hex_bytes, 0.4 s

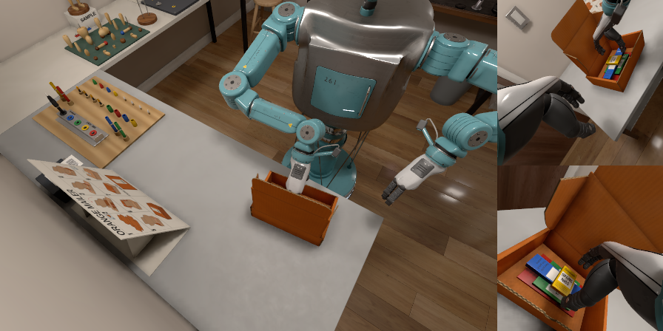R 112 754 377, 0 100 -1, -46 -1 -89, 74, tips 15 2 124, 21 91 125, 4 92 125. L 379 671 342, 0 100 0, 81 0 59, 47, tips 15 -16 125, 21 -78 126, 4 -78 125. Base. Camera 853, -4 83 55, 100 5 0

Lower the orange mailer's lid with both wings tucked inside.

48A5B45DD7D37C07753868008008008008008008008008008F96B97CA9635B5AFC80A800800800800800800800800800800800800
